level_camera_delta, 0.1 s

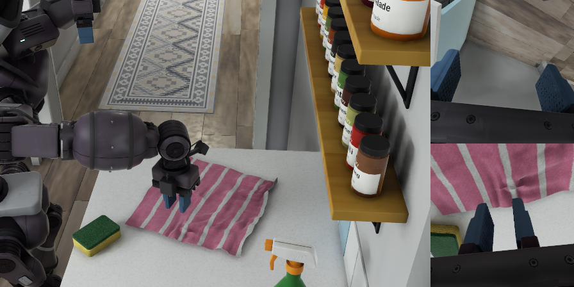R -79 904 1001, 3 100 -2, 91 -4 -41, 26. L -359 720 1513, 0 100 0, -20 0 98, 94. Camera 990, 0 59 81, 100 -1 0

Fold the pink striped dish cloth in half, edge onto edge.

R445500514502498501500 L501501499
